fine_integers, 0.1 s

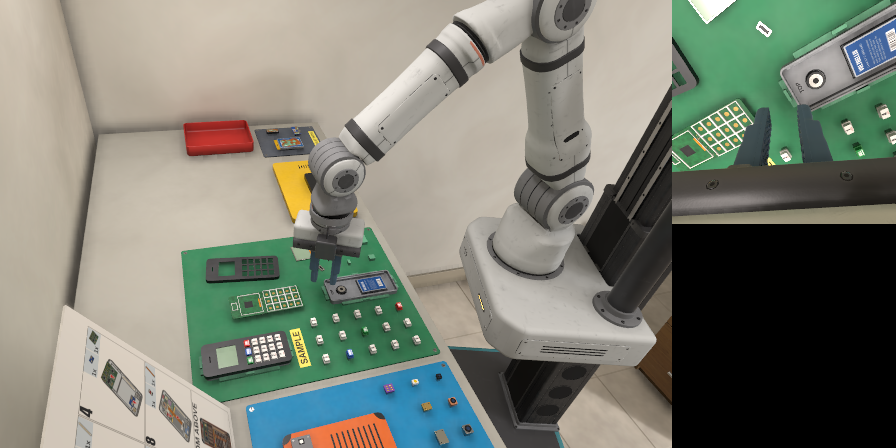R 501 173 54, 0 0 -100, -99 12 0, 23. Camera 533 767 645, -5 -78 -62, -100 -1 9
50101,17290,5356,-20788,23489,24,2290

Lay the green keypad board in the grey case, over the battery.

52314,18224,6880,-16559,26650,19,2290
